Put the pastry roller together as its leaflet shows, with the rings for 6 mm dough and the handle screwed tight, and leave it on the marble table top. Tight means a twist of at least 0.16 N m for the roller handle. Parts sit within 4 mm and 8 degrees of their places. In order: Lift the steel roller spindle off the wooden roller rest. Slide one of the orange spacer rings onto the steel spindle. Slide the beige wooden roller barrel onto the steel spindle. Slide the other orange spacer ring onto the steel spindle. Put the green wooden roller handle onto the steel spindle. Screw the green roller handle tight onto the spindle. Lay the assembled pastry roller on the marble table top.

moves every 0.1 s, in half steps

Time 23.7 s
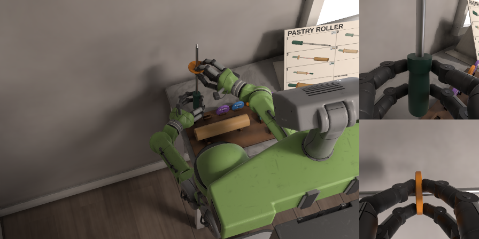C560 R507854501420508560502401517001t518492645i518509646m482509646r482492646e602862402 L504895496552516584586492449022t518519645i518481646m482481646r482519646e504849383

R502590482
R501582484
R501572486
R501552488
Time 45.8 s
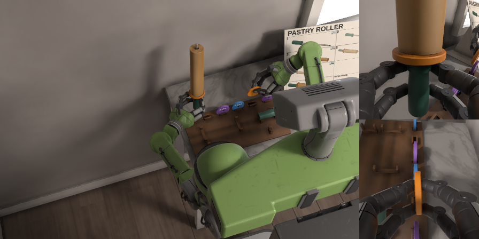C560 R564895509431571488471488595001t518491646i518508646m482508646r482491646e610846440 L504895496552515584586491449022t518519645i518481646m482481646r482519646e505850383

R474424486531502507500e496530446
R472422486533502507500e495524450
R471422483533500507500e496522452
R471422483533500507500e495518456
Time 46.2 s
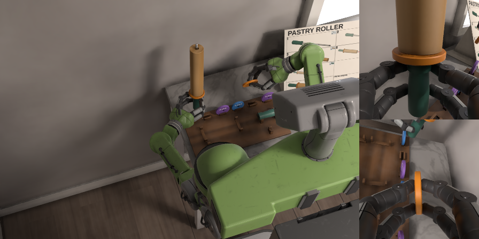C560 R558878506428569507474463589001t518491646i518508646m482508646r482491646e609853428 L504895496552515584586491449022t518519645i518481646m482481646r482519646e505850383

R472422486535502510500e496514460
R472424486535502510500e496512464
R472424486535500508500e495510468
R470424487535500508500e495508474
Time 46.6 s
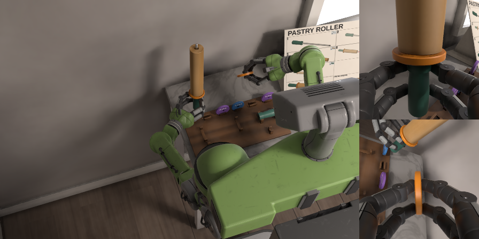C560 R552861504425561526477440576001t518491646i518508646m482508646r482491646e608855419 L504895496552515584586491449022t518519645i518481646m482481646r482519646e505850383

R465424492535502508500e492506480
R460424497533502507500e490506490 Le500500502
R451422501533502507500
R443420506535502508500
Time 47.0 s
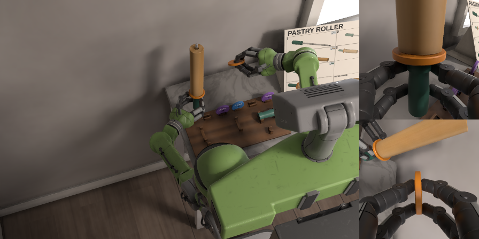C560 R541844505423548541482421558001t518491646i518508646m482508646r482491646e605857416 L504895496552515584586491449022t518519645i518481646m482481646r482519646e505850383

R441420509535502508500
R441422509535502508500
R441424509535502508500
R441430507531502507500
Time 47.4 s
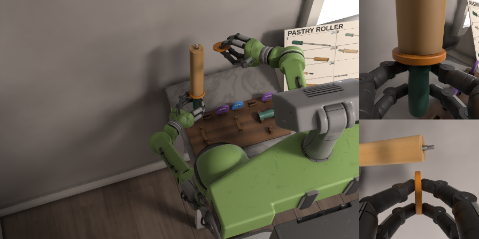C560 R528827508421532553487408536001t518491646i518508646m482508646r482491646e600855418 L504895496552515584586491449022t518519645i518481646m482481646r482519646e505850383

R438446501525502506500
R437464496518502504500
R438482493510500502500
R441498487504500501500
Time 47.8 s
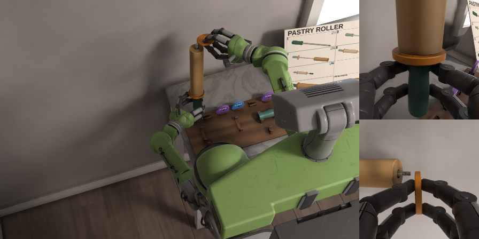C560 R514820508421525556488404526001t518491646i518508646m482508646r482491646e594853420 L504895496552515584586491449022t518519645i518481646m482481646r482519646e505850383

R456504488
R472504490
R489500494
R499498496
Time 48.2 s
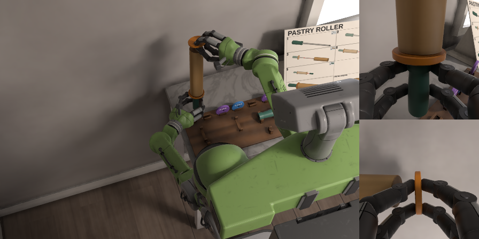C560 R508821507421525557489404526001t518491646i518508646m482508646r482491646e591853420 L504895496552515584586491449022t518519645i518481646m482481646r482519646e505850383

hold
hold
R502498500499500504500
R502500500497500503500
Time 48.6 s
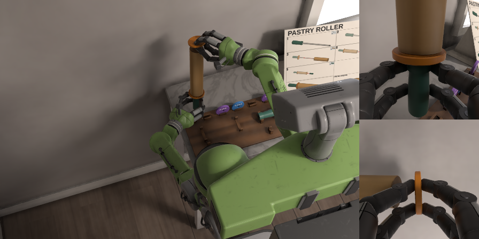C560 R508821507421524556490404527001t518491646i518508646m482508646r482491646e591853420 L504895496552515584586491449022t518519645i518481646m482481646r482519646e505850383

R502506498
R500508498497500497500
R501508496492498492500
R501506496488498487500
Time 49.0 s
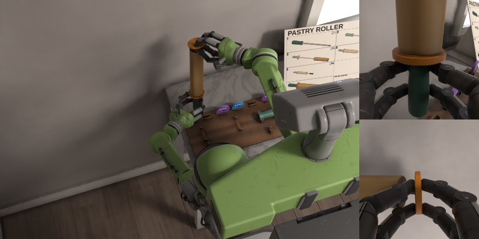C560 R508823507422530555486406531001t518491646i518508646m482508646r482491646e591852421 L504895496552515584586491449022t518519645i518481646m482481646r482519646e505850383

R503506497489498485500
R501504496489496485500
R500500498494498490500
hold
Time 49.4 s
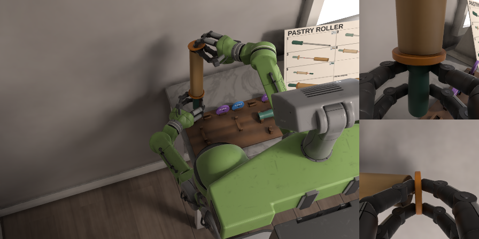C560 R507825507424539551478410536001t518491646i518508646m482508646r482491646e588849424 L504895496552515584586491449022t518519645i518481646m482481646r482519646e505850383

hold
hold
R505494497t500515493i500475487m500477488r500524488
Rt500500501i500499500m500499500r500501500
R503494497t500499500i500501500m500501500r500499500
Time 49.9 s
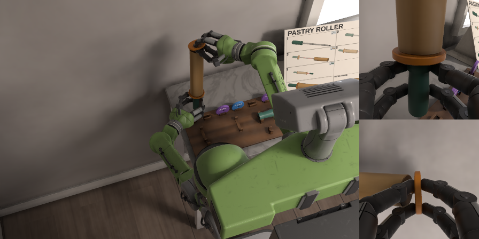C560 R508824507424539551478410536003t518489647i518508647m482509647r482490647e588849425 L504895496552515584586491449022t518519645i518481646m482481646r482519646e505850383

R505492495t500499499i500501499m500501499r500499499
R517486487t500499499i500501499m500501499r500499499
R531484480t500498499i500502499m500502499r500498499
R545486471498502498500t500491500i500511500m500510500r500492500
